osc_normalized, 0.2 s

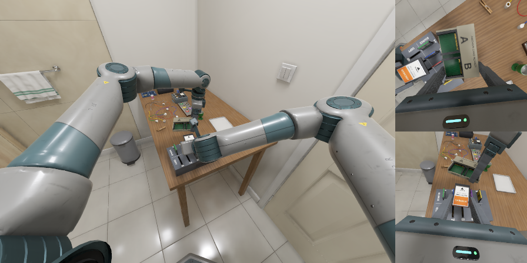R 569 173 167, 65 42 -64, 55 -84 0, 53. L 732 217 153, -5 17 -98, 95 30 0, 100. Camera 140 24 614, 74 20 -64, 26 -96 0

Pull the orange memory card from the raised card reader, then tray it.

[0.160, -0.053, -0.001, -0.003, 0.009, -0.020, 0.33, -0.004, 0.170, -0.044, -0.003, 0.006, -0.360, -0.40]
